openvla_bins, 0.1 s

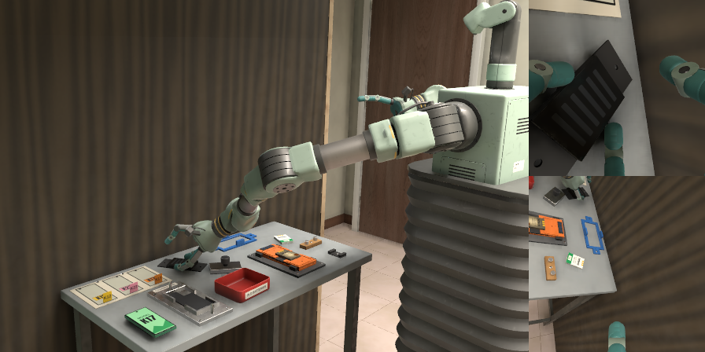R 339 -170 1734, -92 36 -13, -27 -37 89, 142, tips 0 -82 147, 71 41 147, -71 41 147. L -249 226 1584, -79 51 34, -56 -83 -7, 74, tips 0 46 147, 36 -26 146, -36 -25 146. Camera 648, 1 -97 -25

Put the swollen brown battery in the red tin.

128 128 128 128 128 128 255 128 128 128 128 128 128 128 128 128 136 122 127 127 132 127 115 128 128 128 128 128 128 128 128 128
